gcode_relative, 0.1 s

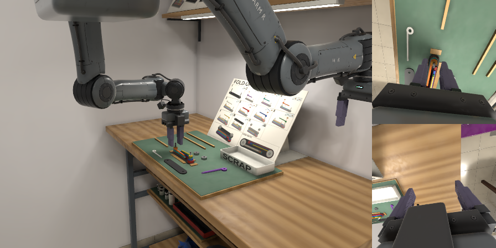R 636 -194 224, 0 0 -100, 0 -100 0, 94. L 369 347 61, 0 0 -100, 100 0 0, 29. Base. Camera -161 -628 452, 49 83 -28, 86 -51 0

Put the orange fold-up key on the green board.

T2 G91 G1 X-0.3 Y0.0 Z-3.9
